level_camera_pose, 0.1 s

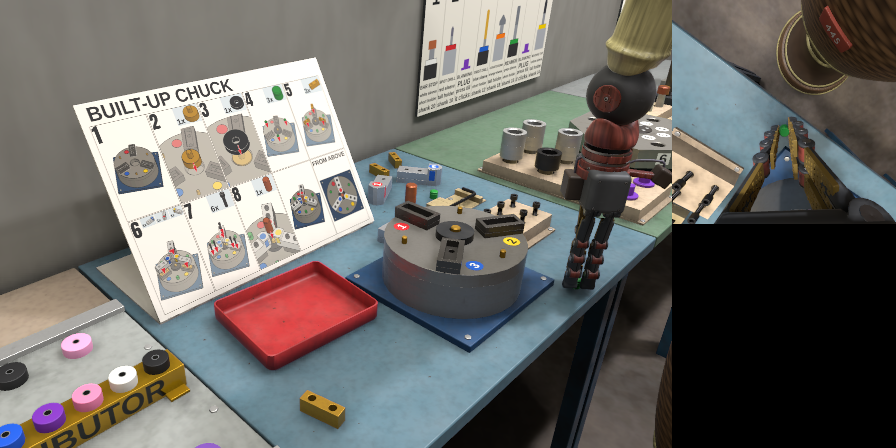R 375 481 752, 0 100 0, -10 0 -99, 14. Camera 507, 0 47 88, 100 -1 0
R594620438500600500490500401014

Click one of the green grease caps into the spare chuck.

R594619438500600500490500401007
